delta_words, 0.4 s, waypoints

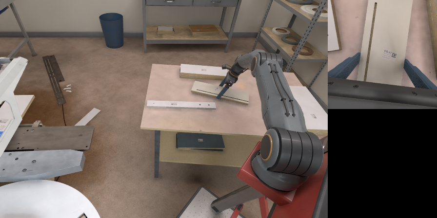R 436 918 1147, -29 95 10, 31 0 95, 126. Camera 939, 3 69 72, 100 -4 0

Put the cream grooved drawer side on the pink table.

R down 10 away 1 tipaway 0 close 10
